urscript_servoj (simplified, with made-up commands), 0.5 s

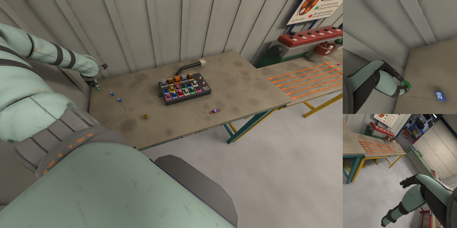R joints 54 132 -43 120 -100 70 -154, 355 -472 358, 0 0 -100, 91 -42 0, 81, tips 13 -10 103, 18 89 104, 3 90 105. L joints 0 116 -49 97 85 -58 137, 220 708 87, 0 1 -100, 22 -98 -1, 5, tips 13 -25 104, 13 -48 106, 5 -37 54. Torso joints 319. Base. Camera 77 42 556, 43 33 -84, 57 -82 -3
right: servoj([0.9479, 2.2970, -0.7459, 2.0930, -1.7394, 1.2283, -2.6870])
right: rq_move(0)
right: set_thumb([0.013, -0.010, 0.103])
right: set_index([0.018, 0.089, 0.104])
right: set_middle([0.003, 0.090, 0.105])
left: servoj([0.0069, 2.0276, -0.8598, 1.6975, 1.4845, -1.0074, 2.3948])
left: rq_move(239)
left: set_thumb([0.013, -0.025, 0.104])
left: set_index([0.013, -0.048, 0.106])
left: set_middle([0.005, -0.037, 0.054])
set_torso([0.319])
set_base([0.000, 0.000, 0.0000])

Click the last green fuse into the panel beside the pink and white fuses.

right: servoj([0.9485, 2.2971, -0.7466, 2.0925, -1.7385, 1.2278, -2.6876])
left: servoj([0.0393, 2.0651, -0.8091, 1.8947, 1.2510, -0.9420, 2.3370])
left: rq_move(255)
left: set_thumb([0.014, -0.039, 0.101])
left: set_index([0.015, -0.034, 0.101])
left: set_middle([0.005, -0.038, 0.053])
set_base([0.000, 0.000, 0.0002])
